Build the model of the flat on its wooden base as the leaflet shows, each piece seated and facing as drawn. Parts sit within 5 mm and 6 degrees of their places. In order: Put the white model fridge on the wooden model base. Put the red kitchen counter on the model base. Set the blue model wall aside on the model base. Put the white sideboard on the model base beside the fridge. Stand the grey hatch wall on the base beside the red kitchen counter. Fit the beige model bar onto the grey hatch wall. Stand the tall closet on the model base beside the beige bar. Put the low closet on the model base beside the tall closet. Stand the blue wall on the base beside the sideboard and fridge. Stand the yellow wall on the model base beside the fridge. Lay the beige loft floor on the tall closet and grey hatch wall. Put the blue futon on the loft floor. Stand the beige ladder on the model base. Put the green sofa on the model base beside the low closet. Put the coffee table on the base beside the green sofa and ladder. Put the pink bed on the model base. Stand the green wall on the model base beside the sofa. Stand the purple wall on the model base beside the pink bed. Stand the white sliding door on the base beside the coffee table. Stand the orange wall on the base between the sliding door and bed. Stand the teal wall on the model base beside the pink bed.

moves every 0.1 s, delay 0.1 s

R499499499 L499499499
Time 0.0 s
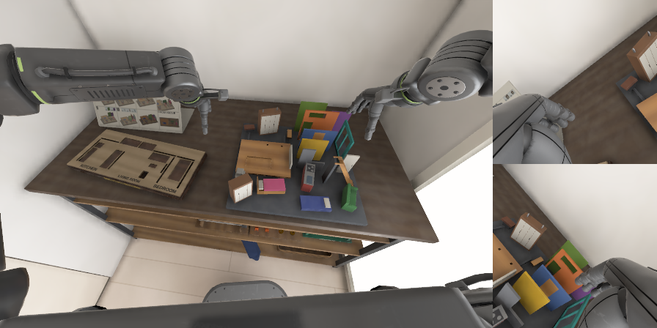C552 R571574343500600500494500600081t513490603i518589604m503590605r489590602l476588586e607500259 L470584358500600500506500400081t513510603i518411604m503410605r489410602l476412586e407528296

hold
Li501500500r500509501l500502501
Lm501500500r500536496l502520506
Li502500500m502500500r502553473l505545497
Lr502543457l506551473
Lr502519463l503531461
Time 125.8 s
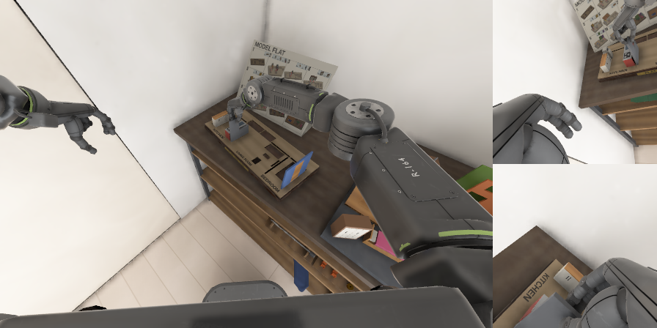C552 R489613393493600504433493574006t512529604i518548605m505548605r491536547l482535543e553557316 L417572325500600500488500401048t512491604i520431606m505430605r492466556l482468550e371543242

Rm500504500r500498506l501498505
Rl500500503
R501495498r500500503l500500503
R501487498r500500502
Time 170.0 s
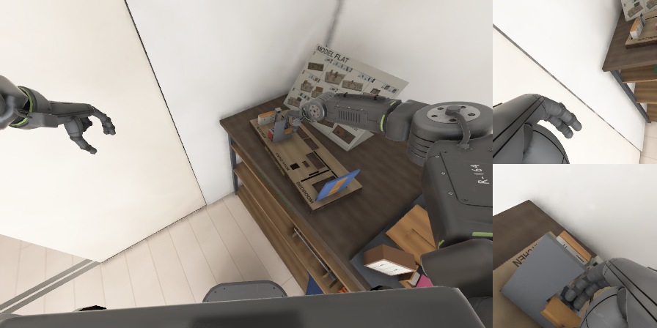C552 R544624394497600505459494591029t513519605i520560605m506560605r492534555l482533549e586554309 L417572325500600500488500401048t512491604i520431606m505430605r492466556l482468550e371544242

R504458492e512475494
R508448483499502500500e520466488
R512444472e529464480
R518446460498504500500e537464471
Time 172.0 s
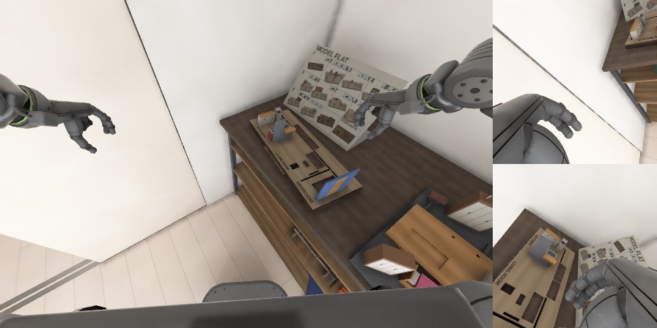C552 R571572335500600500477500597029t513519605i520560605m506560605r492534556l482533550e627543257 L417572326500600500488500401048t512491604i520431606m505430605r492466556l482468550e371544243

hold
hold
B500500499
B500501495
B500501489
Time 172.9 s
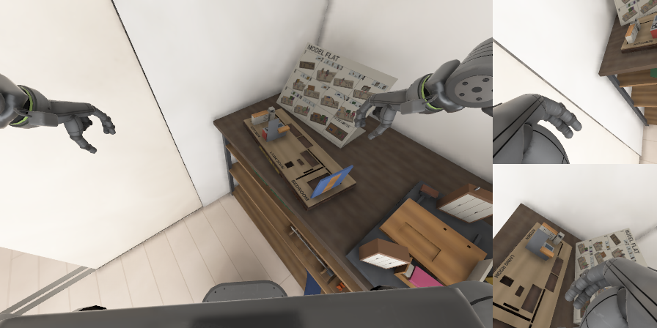C552 R571572335500600500477500597029t513519605i520560605m506560605r492534556l482533550e627543256 L417571326500600500488500401048t512491604i520431606m505430605r492466556l482468550e371544244

B500505458
B501505453
B501505448
B501506443
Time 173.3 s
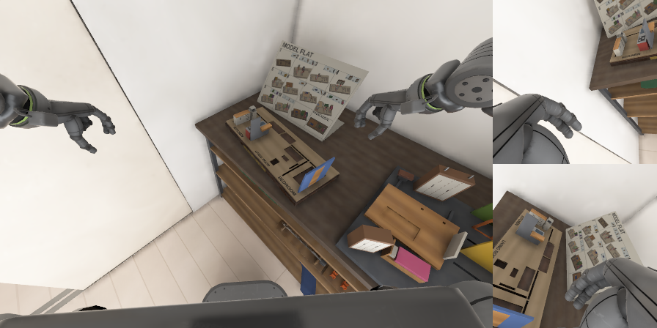C552 R571572335500600500477500597029t513519605i520560605m506560605r492534556l482533550e627543255 L417572326500600500488500401048t512491604i520431606m505430605r492466556l482468550e371544245

B501507438
B502507434
B502508430
B502508427
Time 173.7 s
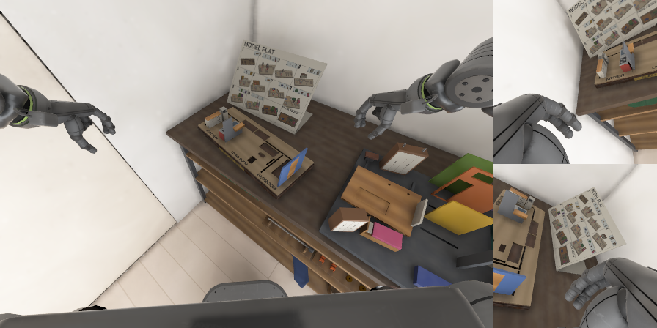C552 R571572335500600500477500597029t513519605i520560605m506560605r492534556l482533550e627543257 L417572326500600500488500401048t512491604i520431606m505430605r492466556l482468550e371544243

B502508423
B502509420
B501509418
B502509416
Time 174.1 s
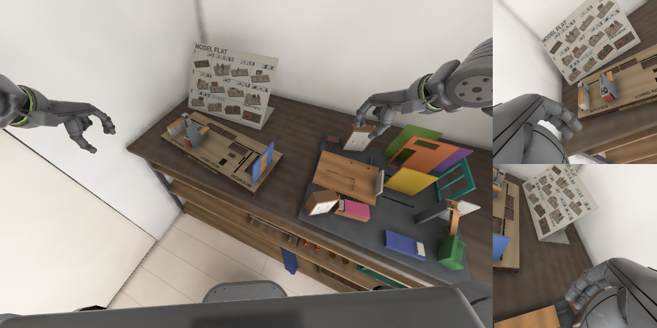C552 R571572334500600500477500597029t513519605i520560605m506560605r492534556l482533550e627543257 L417572326500600499488499401048t512491604i520431606m505430605r492466556l482468550e371544242

B502509414
B502510413
B502510413
B502509412
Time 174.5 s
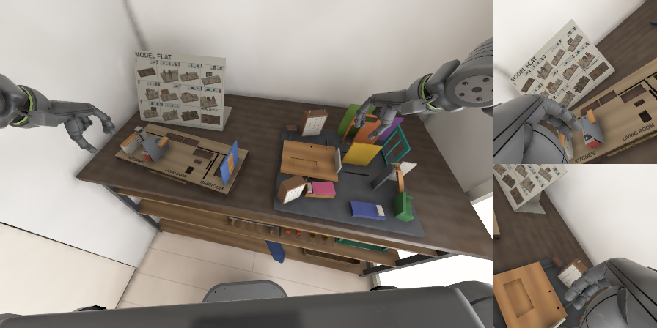C552 R571572335500600500477500597029t513519605i520560605m506560605r492534556l482533550e627543257 L417572326500600499488499401048t512491604i520431606m505430605r492466556l482468550e371544242

B502509412
B502509413
B502510415
B502509416
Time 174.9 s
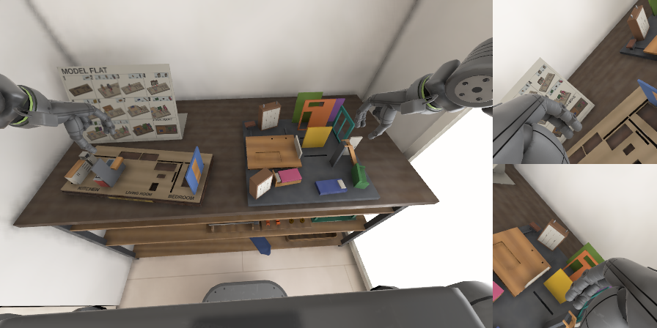C552 R571572335500600500477500597029t513519605i520560605m506560605r492534556l482533550e627543257 L417572326500600499488499401048t512491604i520431606m505430605r492466556l482468550e371544242

B502509418
B502509420
B502509423
B502508426
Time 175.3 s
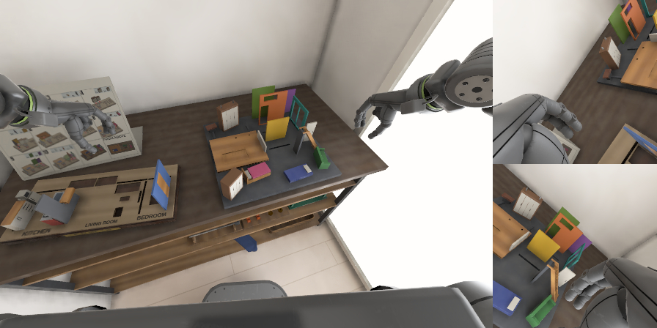C552 R571572335500600500477500597029t513519605i520560605m506560605r492534556l482533550e627543257 L417572326500600499488499401048t512491604i520431606m505430605r492466556l482468550e371544242

B502507430
B502507434
B501507439
B501506443
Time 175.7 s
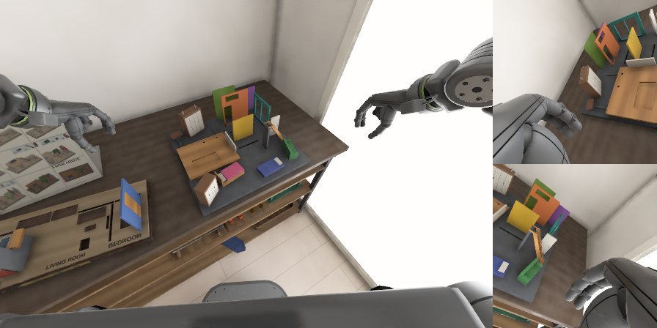C552 R571572335500600500477500597029t513519605i520560605m506560605r492534556l482533550e627543254 L417572326500600499488499401048t512491604i520431606m505430605r492466556l482468550e371544245

B501505448
B501505453
B501505459
B501504464
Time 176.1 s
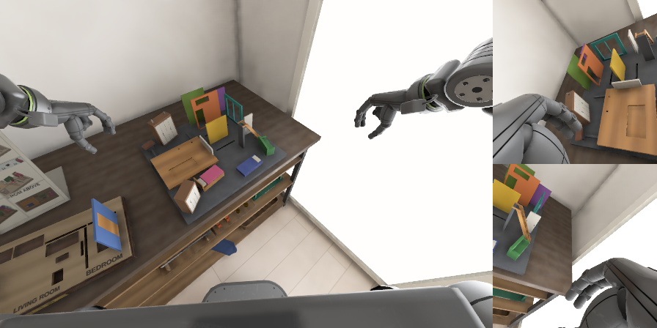C552 R571572335500600500477500597029t513519605i520560605m506560605r492534556l482533550e627543257 L417572326500600499488499401048t512491604i520431606m505430605r492466556l482468550e371544242

B500503470
B500503476
B500502482
B500501488
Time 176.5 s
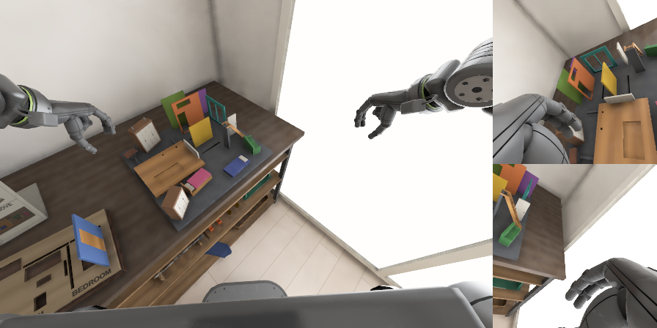C552 R571572334500600500477500597029t513519605i520560605m506560605r492534556l482533550e627543257 L417572325500600499488499401048t512491604i520431606m505430605r492466556l482468550e371544242

hold
hold
hold
Re500495500 L496504508500494500500e501493506
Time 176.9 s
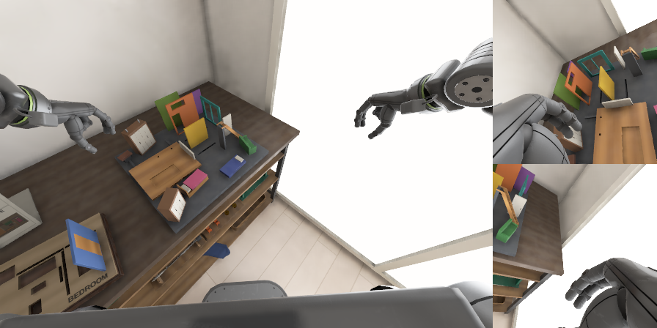C552 R571572335500600500477500597029t513519605i520560605m506560605r492534556l482533550e627543257 L417572326500600500488500401048t512491604i520431606m505430605r492466556l482468550e371544242

L492509518500488500500e502490513
L488514528500482500500e504487521
L486517534500478500500
L485518537501476501500
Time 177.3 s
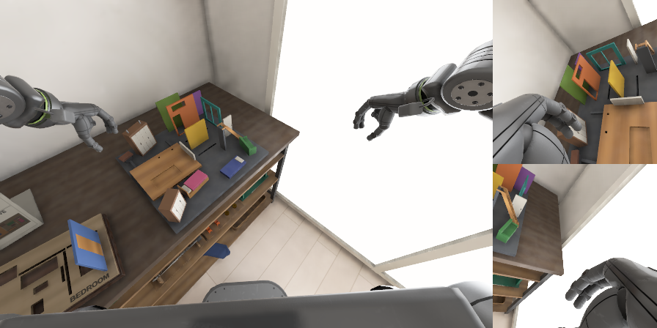C552 R571573335500600500477500597029t513519605i520560605m506560605r492534556l482533550e627543257 L415576331500600499501499400048t512491604i520431606m505430605r492466556l482468550e371543246

L484519539501475501500
L484519539501474501500
L483519540501474500500
L483519540501474501500
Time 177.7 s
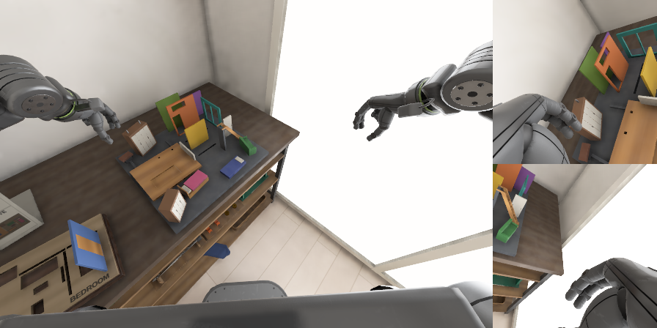C552 R571573334500600500477500597029t513519605i520560605m506560605r492534556l482533550e627543257 L410582343500600499527499404048t512491604i520431606m505430605r492466556l482468550e374540255

L483519540501474501500
L484519540501474501500e521494542
L484519540501474501500e523495541
L484519540501474501500e526497542
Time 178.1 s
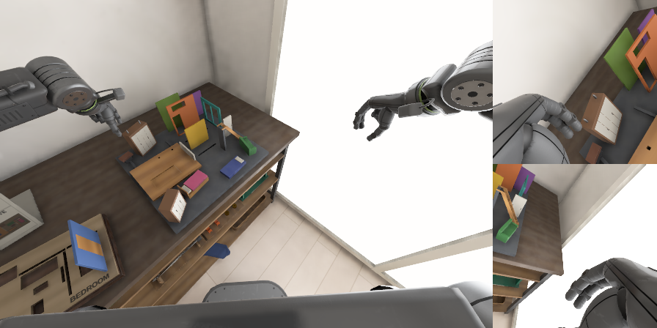C552 R571573334500600500477500597029t513519605i520560605m506560605r492534556l482533550e627543257 L404589357501600499555499416048t512491604i520431606m505430605r492466556l482468550e381537271

L483519539501474501500
L483519540501474501500
L483519539501474501500
L484520539501474501500
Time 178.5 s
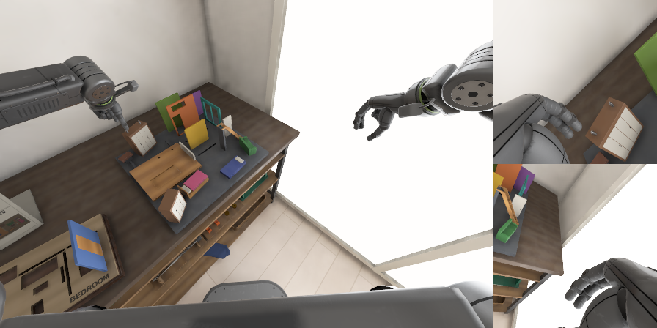C552 R571573334500600500477500597029t513519605i520560605m506560605r492534556l482533550e627543257 L399594368501600499573499432048t512491604i520431606m505430605r492466556l482468550e387537280

L485520538501475501500
L487520532501478501500
L490518526501483501500
L493513516501489501500
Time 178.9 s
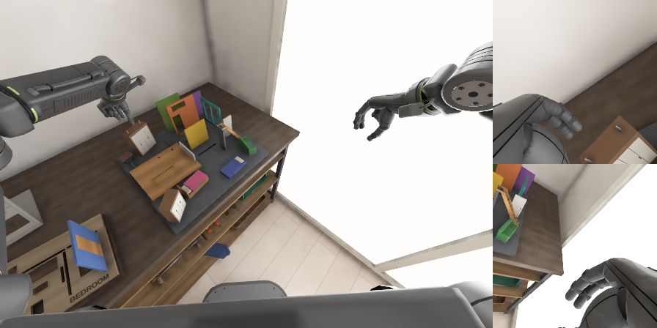C552 R571573334500600500477500597029t513519605i520560605m506560605r492534556l482533550e627543256 L395600380501600498588499452048t512491604i520431606m505430605r492466556l482468550e399542293

hold
hold
hold
L500500499501499500500
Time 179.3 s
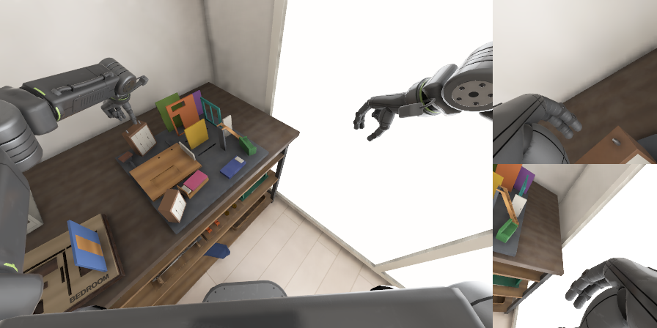C552 R571573334500600500477500597029t513519605i520560605m506560605r492534556l482533550e627543256 L393603383500600499591500459048t512491604i520431606m505430605r492466556l482468550e405545298

hold
hold
L500499499
L499501499
L499511499
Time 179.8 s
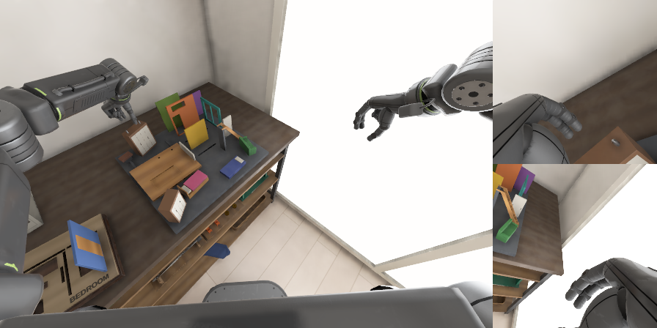C552 R571573334500600500477500597029t513519605i520560605m506560605r492534556l482533550e627543256 L393603383500600500591500459048t512491604i520431606m505430605r492466556l482468550e405546298

L500523498
L500532498e505516504
L500534498e507516505
L500525499
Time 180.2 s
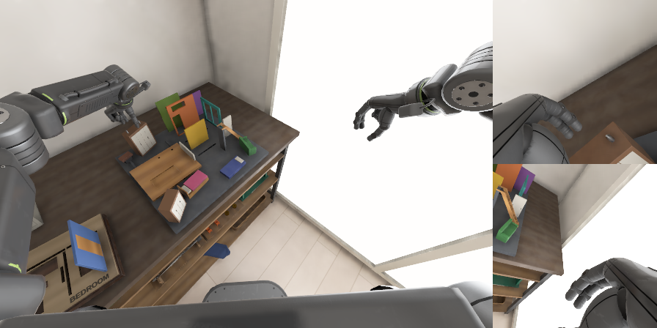C552 R571573334500600500477500597029t513519605i520560605m506560605r492534556l482533550e627543256 L393608383500600500591500459048t512491604i520431606m505430605r492466556l482468550e406548299

L500514498
hold
L500502498t500497500i500502500m500503500
Lt500495500i500505500m500505500
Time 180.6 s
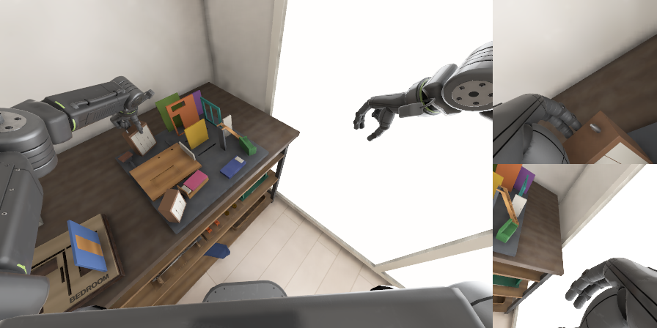C552 R571573334500600500477500597029t513519605i520560605m506560605r492534556l482533550e627543256 L393615383500600500591500459048t512491604i520431606m505430605r492466556l482468550e407551299

Lt500495500m500505500
Lt500495500i500505500m500505500
Lt500496500i500506500m500505500
Lt500496500i500506500m500505500
